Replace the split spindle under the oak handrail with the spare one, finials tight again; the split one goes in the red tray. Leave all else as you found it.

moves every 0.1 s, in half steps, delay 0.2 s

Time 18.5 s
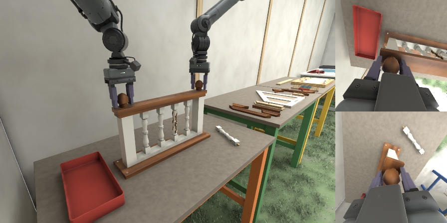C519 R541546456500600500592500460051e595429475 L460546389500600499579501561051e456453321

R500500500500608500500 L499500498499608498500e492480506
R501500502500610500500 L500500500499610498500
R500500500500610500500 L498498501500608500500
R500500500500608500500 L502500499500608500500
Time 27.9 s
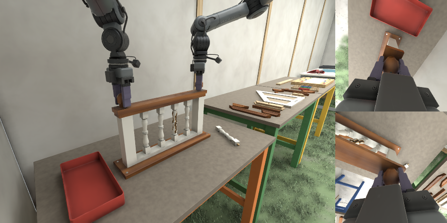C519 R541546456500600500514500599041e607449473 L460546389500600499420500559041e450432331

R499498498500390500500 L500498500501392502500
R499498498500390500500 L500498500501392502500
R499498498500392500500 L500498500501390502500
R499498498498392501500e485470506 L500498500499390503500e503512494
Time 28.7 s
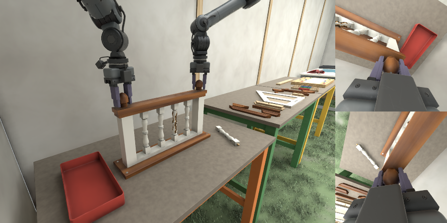C519 R541546456500600500400500506041e601438475 L460546389500600500447500415041e451440326

R499498498500392500500 L500498500498392501500
R501498497500390500500 L500498500498392501500e504510498
R501498497498390501500e491482500 L500498500500392500500
R501498497500392500500e498490501 L500498500500392500500
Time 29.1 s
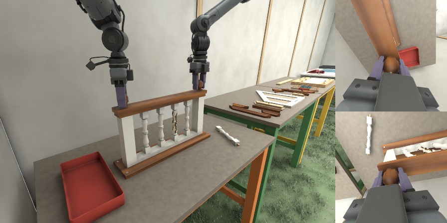C519 R541546456500600500428500431041e597431475 L460546389500600500526500404041e452444324

R501498497500392500500e500498500 L500498500500390500500
R502498499500392500500e503500501 L500498500500390500500
R502498499500392500500e500498500 L500498500500392500500
R502498499500390500500e503502501 L500498500500392500500
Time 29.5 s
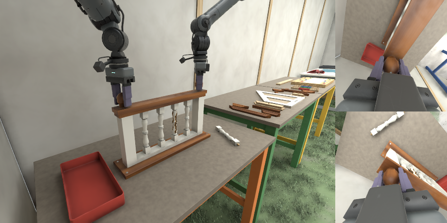C519 R541546456500600500502500400041e595429475 L460545389500600500589500454041e453447323

R502498499500390500500e500500500 L500498500500390500500
R500498500500392500500e501494502 L500498500500390500500
R500498500500400500510 L500498500500398500510
R500498500500438500500 L500498500500438500500
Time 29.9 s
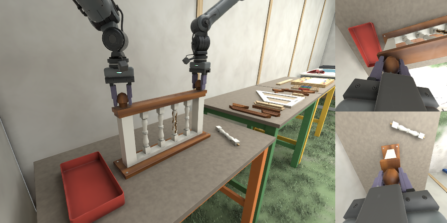C519 R541546456500600500575500434041e595429475 L460545389500600500594500534041e454450322

R500498500500478500500 L500498500500478500500
hold
R501500502500508500500 L500502500500508500500
R500500500500546500500 L500502500500546500500
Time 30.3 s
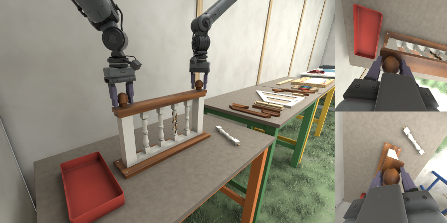C519 R541545456500600500594500467051e594426475 L460545390500600500574500567051e455452321

R500500500500586500500 L500500500500586500500e495484507
R500502500500604500500 L500500500500604500500
R501500502500608500500 L500500500500608500500
R502500499500608500500 L502500499500608500500
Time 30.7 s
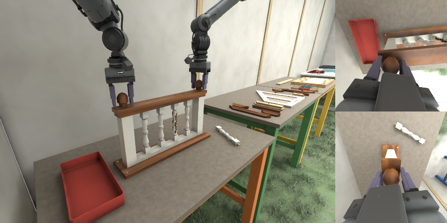C519 R541545456500600500571500430051e596429475 L460545390500600500596500529051e455451322

R500500500500608500500 L500498500500608500500
R498500501500608500500 L500500500498608501500
R500500500500608500500 L500500500500608500500e493480508
R500500500500606500500 L500500500499608498500
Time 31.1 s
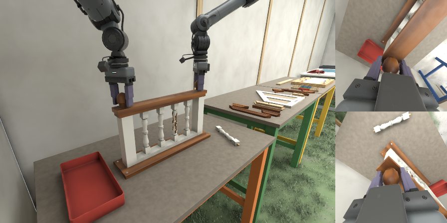C519 R541545456500600500497500400051e600436476 L460545389500600500587500450051e453448322

R500500500500606500500 L497498499500608500500
R500500500500608500500 L500500500500606500500
R502502499500608500500 L500500500500608500500
R500500500500608500500 L500500500500608500500e495480512
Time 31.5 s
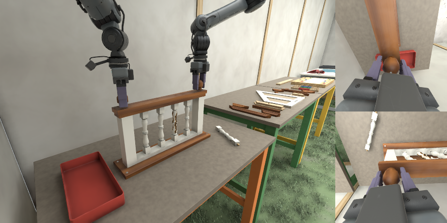C519 R541545456500600500426500433051e604442475 L460545389500600500523500403051e452444324

R498500501500608500500 L500500500500608500500
R498500501500606500500e506518495 L501500502500608500500
R502500499500606500500 L500500500500608500500
R500500500500608500500e500502500 L500498500500606500500
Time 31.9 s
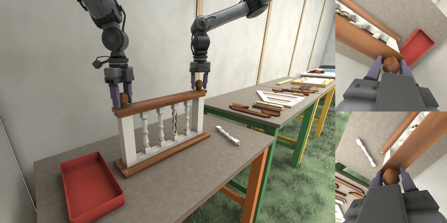C519 R541545456500600500400500509051e607448474 L460545389500600500445500417051e451440326

R500500500499608498500 L501500497499606498500
R498498501500608500500e498496501 L500500500499608498500
R502500499500608500500 L498500501500608500500
R500500500500608500500e498496501 L500500500500608500500
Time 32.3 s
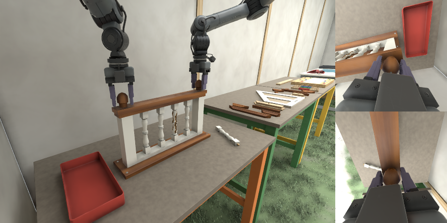C519 R541545456500600500438500578051e607450473 L460545389500600500401500483051e450437328

R500502500500608500500 L500500500500608500500
R498500501500606500500e500498500 L501500502500608500500e497476515
R502500499500600500460e499494503 L500500500500600500460
R500498500500562500460 L498498501500562500460
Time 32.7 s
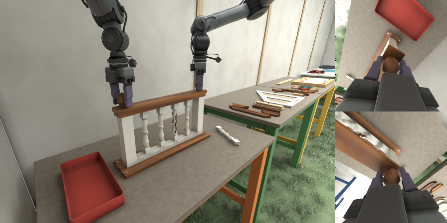C519 R541545456500600500515500599051e607450473 L460545390500600500421500561051e450433330

R500500500500522500460 L500500500500522500460
hold
L502500499500498500460
R499500498498500501460 L500500500500498500490
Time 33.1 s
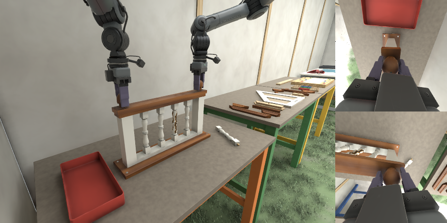C519 R541545456500600500550500586046e607450473 L460545389499600500449500586041e450430332

R499500498498500501490 L500500500500500500490
R499500498500500500490 L500500500500500500490
R499500498500500500490
hold
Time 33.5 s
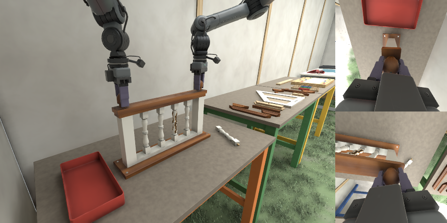C519 R541545456500600500551500586041e607450473 L460545389499600500449500586041e450430332

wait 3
R499500498498454501500 L500500500500456500500
R499500498498410501500 L500500500500412500500
R499500498500396500500e488474507 L500500500500396500500
R499500498500396500500 L500500500500394500500
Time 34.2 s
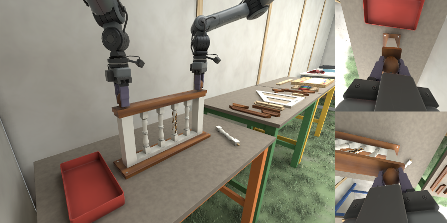C519 R541545456500600500539500592041e607450473 L460545389499600500438500578041e450431332

R499500498500394500500 L500500500500394500500
R499500498500394500500 L500500500500394500500
R499500498500394500500e484474504 L500500500501394502500
R499500498500394500500 L500500500501396502500
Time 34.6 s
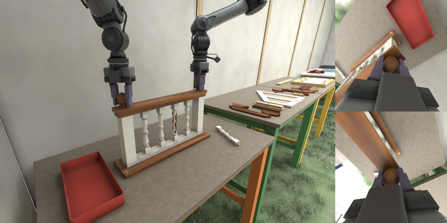C519 R541545456500600500461500592041e605444475 L460545389500600499401500510041e450435329

R499500498500394500500 L500500500501394502500e502510495
R499498498500394500500 L500500500501394502500
R499498498500396500500e480468501 L500500500501396502500
R499498498500396500500 L500500500501394502500
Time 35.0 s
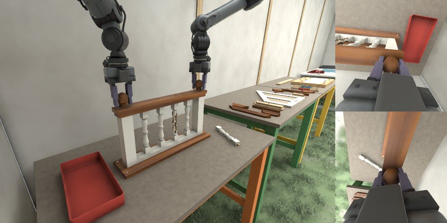C519 R541545456500600500407500536041e602439476 L460545389500600500423500436041e451439327

R499498498500394500500 L500500500501394502500
R499498498500394500500 L500500500500396500500
R499498498500394500500e478470496 L500500500500396500500
R499498498500394500500e487482498 L500500500500394500500
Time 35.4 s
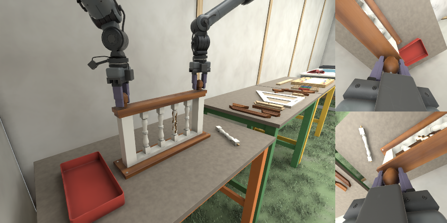C519 R541545456500600500409500458041e598433476 L460545389500600500493500400041e452442325

R499498498500394500500e495492498 L500500500500394500500
R500498500500396500500e500500500 L500500500498394501500
R500498500500396500500e503502501 L500500500498394501500
R500498500500394500500 L500500500500394500500
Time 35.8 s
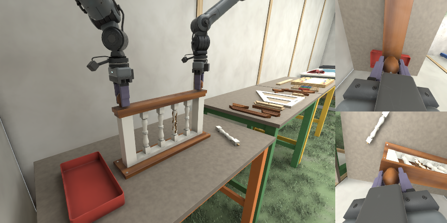C519 R541545456500600500467500406041e595429475 L460545389500600500566500425041e453446323

R500498500500394500500e500500500 L500500500500396500500
R500498500500396500500e503504501 L500500500500396500500
R500500500500396500500e503500501 L500500500500394500500
R500500500500400500500 L500498500500400500500
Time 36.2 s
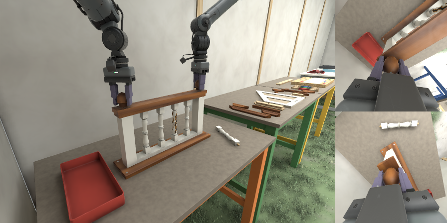C519 R541545456500600500545500410041e595428475 L460545390500600500600500495041e454449322

R500496500500438500500 L500494500500440500500e498498501
R500490500 L500492500498480501500
hold
L500498500500500500500
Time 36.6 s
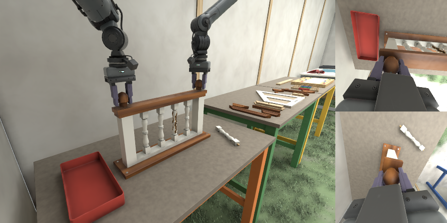C519 R541545456500600500590500457041e594427475 L460545389500600500582500558041e455451321

R500500500500500500500
hold
R500496500 L500496500
R500482500 L500482500e492478502
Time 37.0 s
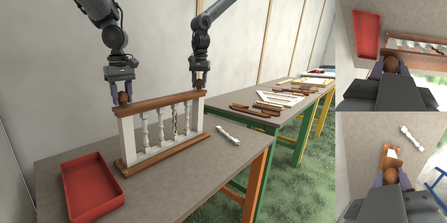C519 R541544456500600500590500457041e594426475 L460544389500600500581501559041e454450322

R502468499500504500500 L504468498500502500500e487464500
R507472487500520500500 L515470490500508500500e487466493
R515484467500540500500 L535484477500518500500e491474487
R524496442500564500500 L561498461500532500500e495486478
